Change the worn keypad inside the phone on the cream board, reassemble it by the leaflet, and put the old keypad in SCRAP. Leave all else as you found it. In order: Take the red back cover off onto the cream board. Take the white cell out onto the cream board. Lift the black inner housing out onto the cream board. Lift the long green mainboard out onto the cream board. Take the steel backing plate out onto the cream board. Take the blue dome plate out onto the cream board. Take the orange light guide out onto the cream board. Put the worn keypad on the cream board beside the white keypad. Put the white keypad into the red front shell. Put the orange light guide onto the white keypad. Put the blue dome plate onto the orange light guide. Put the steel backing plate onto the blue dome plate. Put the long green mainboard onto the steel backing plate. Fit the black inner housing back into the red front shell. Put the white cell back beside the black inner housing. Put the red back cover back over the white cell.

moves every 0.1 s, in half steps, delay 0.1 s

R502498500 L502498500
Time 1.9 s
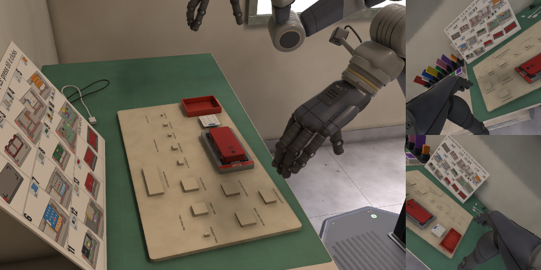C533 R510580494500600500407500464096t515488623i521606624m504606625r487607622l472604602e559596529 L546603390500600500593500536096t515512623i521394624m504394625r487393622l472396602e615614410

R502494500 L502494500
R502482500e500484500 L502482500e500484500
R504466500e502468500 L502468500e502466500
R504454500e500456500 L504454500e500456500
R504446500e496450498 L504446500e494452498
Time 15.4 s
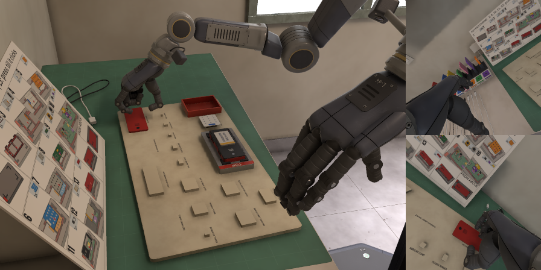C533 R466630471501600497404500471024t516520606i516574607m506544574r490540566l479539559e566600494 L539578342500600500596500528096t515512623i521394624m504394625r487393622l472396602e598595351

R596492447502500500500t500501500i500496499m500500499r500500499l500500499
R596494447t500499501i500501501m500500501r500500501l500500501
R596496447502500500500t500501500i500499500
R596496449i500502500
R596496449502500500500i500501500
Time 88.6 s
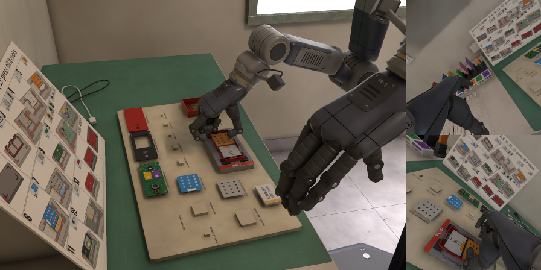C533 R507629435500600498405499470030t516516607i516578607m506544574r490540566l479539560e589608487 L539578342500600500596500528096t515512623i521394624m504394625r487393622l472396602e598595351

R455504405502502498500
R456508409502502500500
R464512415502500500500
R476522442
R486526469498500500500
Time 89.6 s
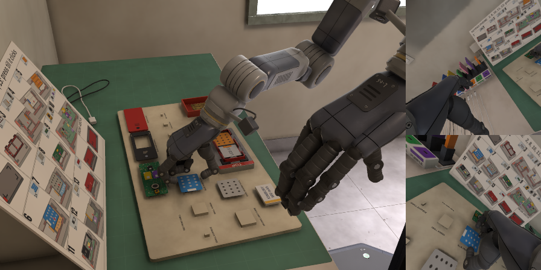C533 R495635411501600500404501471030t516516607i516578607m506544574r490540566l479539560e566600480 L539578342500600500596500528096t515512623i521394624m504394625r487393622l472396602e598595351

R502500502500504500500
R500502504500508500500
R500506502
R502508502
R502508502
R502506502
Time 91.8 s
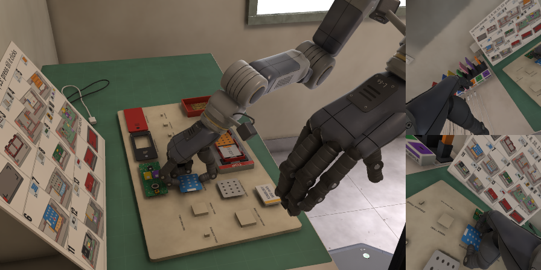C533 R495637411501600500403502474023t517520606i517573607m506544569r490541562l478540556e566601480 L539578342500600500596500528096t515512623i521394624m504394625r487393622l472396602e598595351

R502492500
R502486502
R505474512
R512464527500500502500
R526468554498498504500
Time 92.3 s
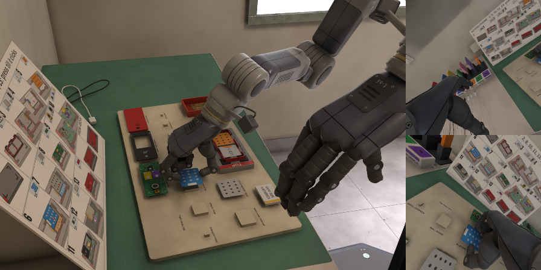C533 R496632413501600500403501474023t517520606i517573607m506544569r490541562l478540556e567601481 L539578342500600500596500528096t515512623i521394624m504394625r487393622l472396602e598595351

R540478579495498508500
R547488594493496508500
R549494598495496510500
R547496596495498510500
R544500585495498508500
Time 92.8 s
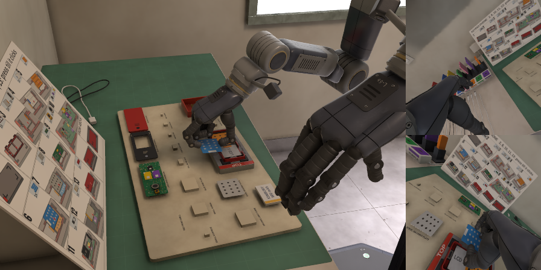C533 R508629437493600495404492472023t517520606i517573607m506544569r490541562l478540556e597609486 L539578342500600500596500528096t515512623i521394624m504394625r487393622l472396602e598595351

R531510564498498504500
R519518541500498502500
R509512519
R504504506
hold
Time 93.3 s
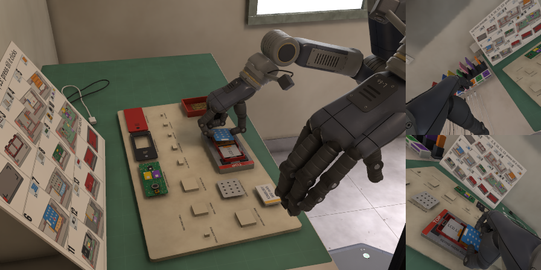C533 R512631447490599494405489471023t517520606i517573607m506544569r490541562l478540556e611609482 L539578342500600500596500528096t515512623i521394624m504394625r487393622l472396602e598595351

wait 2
R502504500
R502508500498498500500
R502508502
R502506502
R504502502
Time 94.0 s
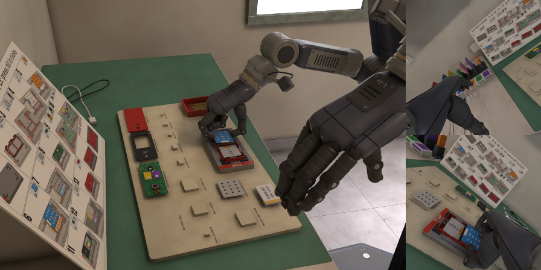C533 R512633447491599493405489470023t517520606i517573607m506544569r490541562l478540556e612609482 L539578342500600500596500528096t515512623i521394624m504394625r487393622l472396602e598595351

R506500502500500498500
R504500502497500492500
R500502502493500483500
R500504502495500484500
R500504502499500490500
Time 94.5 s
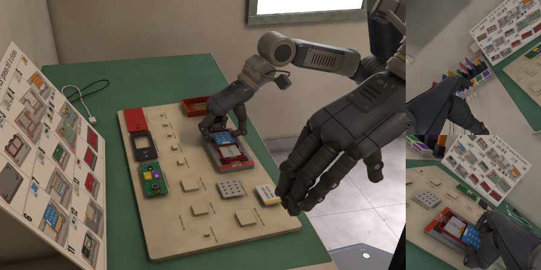C533 R513634447499600490405496470023t517520606i517573607m506544569r490541562l478540556e607609483 L539578342500600500596500528096t515512623i521394624m504394625r487393622l472396602e598595351

R500502502
R500500504500500498500
R502500504504500500500
R502502502508500503500
R502502498508500503500
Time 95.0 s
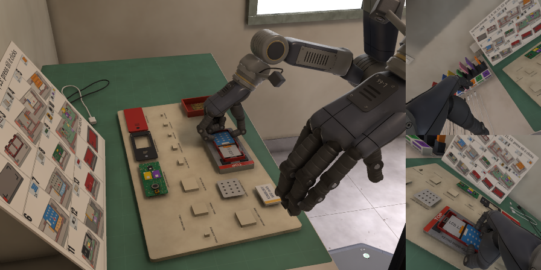C533 R513634448502600492405499470023t517521606i517573607m506544569r490541562l478540556e606609484 L539578342500600500596500528096t515512623i521394624m504394625r487393622l472396602e598595351

R502502498506500502500t499500500i500498500r500500499
R502502498i500499500
Rt500499500i500501500r500500501
Rt499498500i500503500r500500501
Rt499496500i499504500
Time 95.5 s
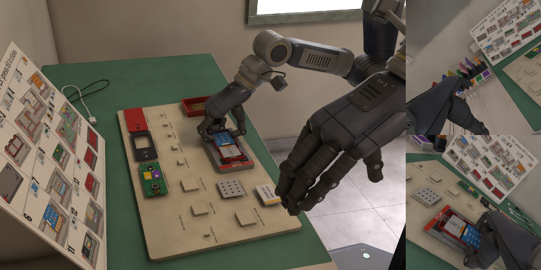C533 R513635447500600496405499470023t516520606i517573607m506544569r490541562l478540555e606609484 L539578342500600500596500528096t515512623i521394624m504394625r487393622l472396602e598595351

hold
Rt501497500
Rt501499500m500500502r500500501l500500502
hold
Rt500499500m500500502r500500502
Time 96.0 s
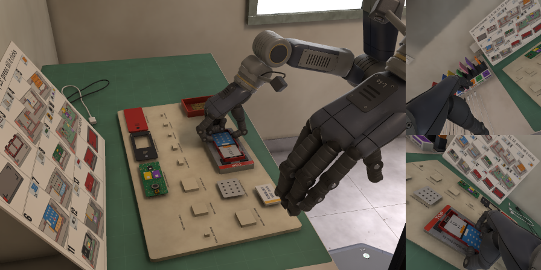C533 R513635447501600495405499470028t516517607i516577607m506544570r490541563l478540557e606609484 L539578342500600500596500528096t515512623i521394624m504394625r487393622l472396602e598595351

Rm500500502r500500502l500500501
Rm500500503l500500501
R502492502r500500502
R502484498t500499500i500501500l501500501
R503474484m500500501
R505470464
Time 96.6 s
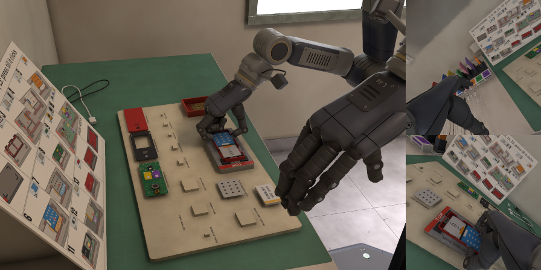C533 R513632446501600495405499470029t516516607i516578607m506544574r490541566l479540559e604609485 L539578342500600500596500528096t515512623i521394624m504394625r487393622l472396602e598595351

R505478434502500500500l500499501
R506492410504500500500
R509500398504500498500
R510504394504502498500e408484497
R507508400504502500500
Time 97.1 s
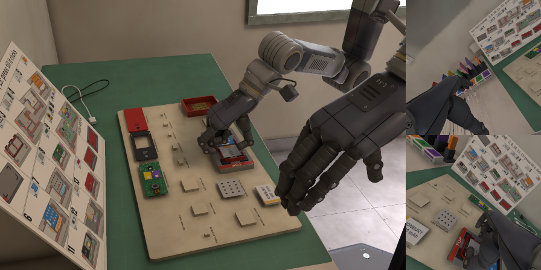C533 R515630422502600499404501471030t516516607i516578607m506543574r490541566l479539560e586608486 L539578342500600500596500528096t515512623i521394624m504394625r487393622l472396602e598595351

R506514412
R506522438502500500500
R506526466
R503518488
hold
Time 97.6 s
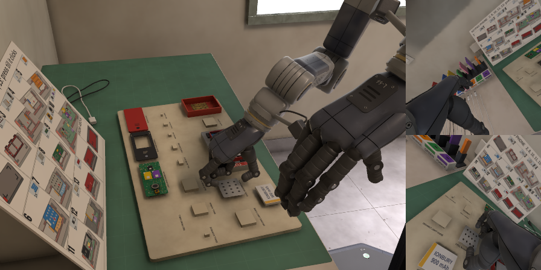C533 R515635407501600501404502471030t516516607i516578607m506543574r490541566l479539560e576605482 L539578342500600500596500528096t515512623i521394624m504394625r487393622l472396602e598595351

hold
R502498502
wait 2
R502506502500502500500
R502512502500504500500
R502510500
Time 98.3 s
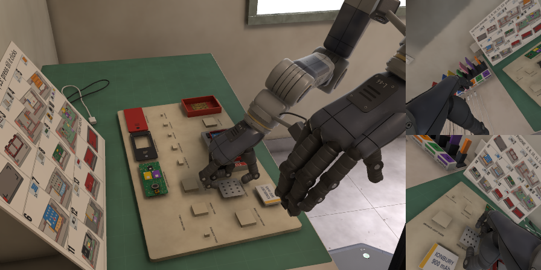C533 R515636408501600501404502472030t516516607i516578607m506543574r490541566l479539560e576605482 L539578342500600500596500528096t515512623i521394624m504394625r487393622l472396602e598595351

R502506500
R502504502
hold
hold
Rt500503500i500496501
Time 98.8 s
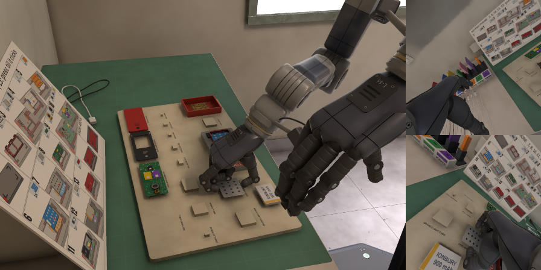C533 R515638408501600501404502473030t516516607i516578607m506543574r490541566l479539560e577605482 L539578342500600500596500528096t515512623i521394624m504394625r487393622l472396602e598595351

Rt500505500
Ri501495500
Rt501504500i501495500
Rt500500499i500498499
Rt500501499i500498499m500500498r500500498l500501498
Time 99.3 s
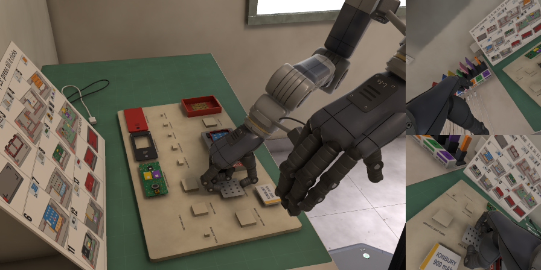C533 R515637408501600501404502473023t516520607i517573607m506543574r490541566l479539560e577605482 L539578342500600500596500528096t515512623i521394624m504394625r487393622l472396602e598595351

Ri500498499m500500497r500500497l501500497
Rt500502500m500500497l501500497
Rm500500497r500500497l500501498
Rm500500497
Rt500502499i500497500r499501498l500501499
hold
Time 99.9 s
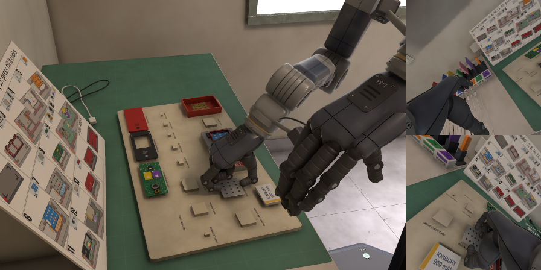C533 R515638408501600501404502473023t516520607i517572607m506544569r491541562l479540556e577605482 L539578342500600500596500528096t515512623i521394624m504394625r487393622l472396602e598595351

R502498500
R502496500
R502492502
R500486504
R499474512498500502500
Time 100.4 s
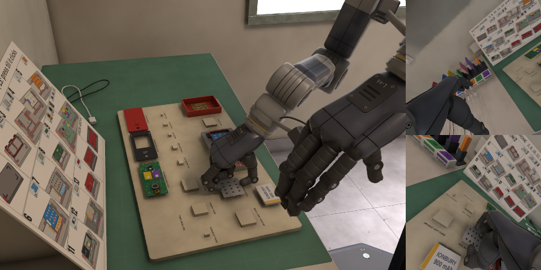C533 R516637408501600501404502473022t516521606i517572608m506544569r490541561l479540555e576605482 L539578342500600500596500528096t515512623i521394624m504394625r487393622l472396602e598595351

R500464528
R498470558498500504500
R494478586496498506500
R495486604495498508500
R494492608495498510500
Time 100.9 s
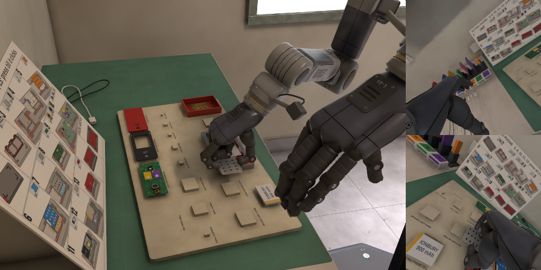C533 R514629422498600498404497472022t516521606i517572608m506544569r490541561l479540555e591608487 L539578342500600501596500528096t515512623i521394624m504394625r487393622l472396602e598595351

R493498604495498510500
R493502594495498508500
R495508570498498506500
R497514544500500504500
R500512522
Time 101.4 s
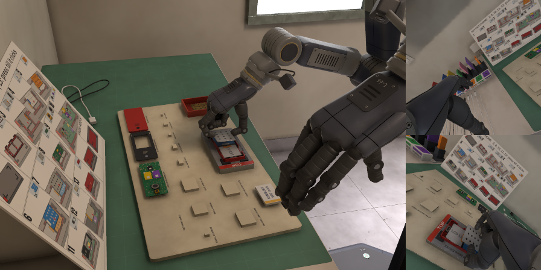C533 R512630445491599494405489471022t516521606i517572608m506544569r490541561l479540555e610609483 L539578342500600500596500528096t515512623i521394624m504394625r487393622l472396602e598595351

hold
hold
hold
hold
R502504500502500502500
R500508500506500502500
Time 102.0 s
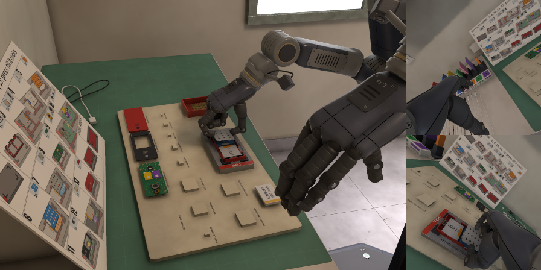C533 R512632447490599495405489471022t516521606i517572608m506544569r490541561l479540555e612609482 L539578342500600500596500528096t515512623i521394624m504394625r487393622l472396602e598595351

R502508500504502502500
R502506500
R504502502
R506500502500500498500
R504500502499500492500
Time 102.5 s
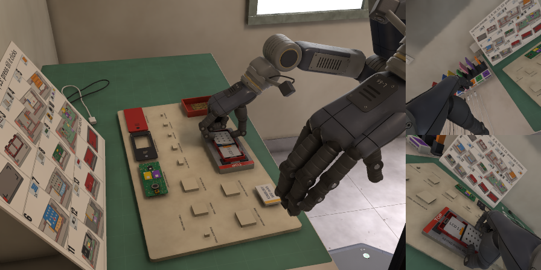C533 R513633447490599497405489472022t516521606i517572608m506544569r490541561l479540555e613608482 L539578342500600500596500528096t515512623i521394624m504394625r487393622l472396602e598595351

R500502502497498486500
R500504502497498484500
R500504502499500488500
R500502502500500494500
R502502504
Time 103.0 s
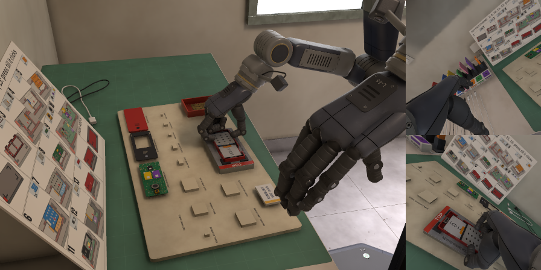C533 R513634447500600495404499471022t516521606i517572608m506544569r490541561l479540555e606609484 L539578342500600500596500528096t515512623i521394624m504394625r487393622l472396602e598595351

R502502504504500500500
R502502502506500502500
R502502500506500502500
R502502498506500502500t501501500i500498500
Rt500501500i500499500
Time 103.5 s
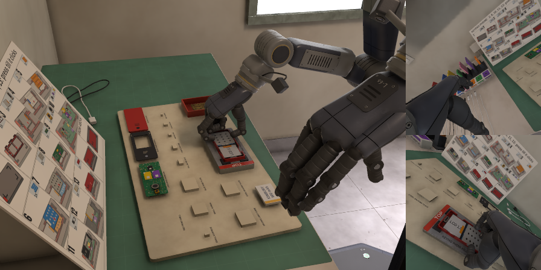C533 R513634448499600500404499471022t516521606i517572608m506544569r490541561l479540555e606609484 L539578342500600500596500528096t515512623i521394624m504394625r487393622l472396602e598595351

R502504498t500499500i500501500
Rt499498500i500502500
Rt498496500i499504500
R502502500t498496501
Ri500503500
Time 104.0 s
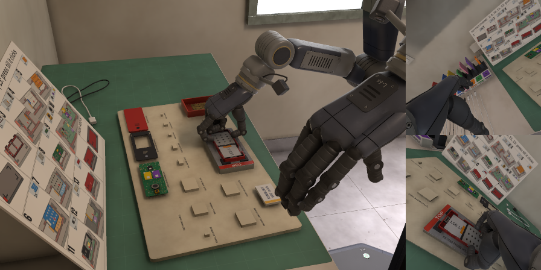C533 R513634447499600500404499471026t515519606i516576607m506544569r490541561l479540555e606609484 L539578342500600500596500528096t515512623i521394624m504394625r487393622l472396602e598595351

Rt501496501
hold
Rt502496500
Rt501500500m500500503r500500502l500500502
Rm500500504r500499503
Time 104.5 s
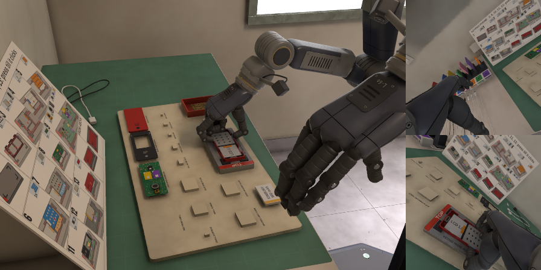C533 R513635447499600500404499471030t516515607i516577607m506543569r490541561l478540556e606609484 L539578342500600500596500528096t515512623i521394624m504394625r487393622l472396602e598595351

Rm500500504r500499503
Rm500500503r500500502l500500501
R502492500r500500502l500500501
R500484498
R489474489
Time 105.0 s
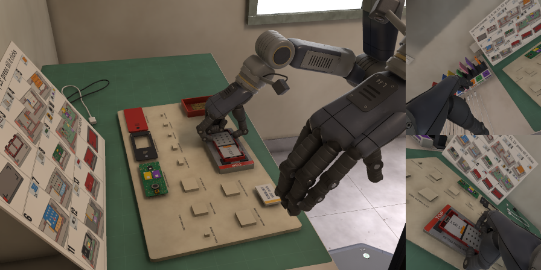C533 R513633447499600500404499471029t516516607i516577607m506543574r490540565l478540558e605609484 L539578342500600500596500528096t515512623i521394624m504394625r487393622l472396602e598595351

R476470474r500500501l501499501
R455480451500500498500
R439492431e382484522
R431498425
R429502425
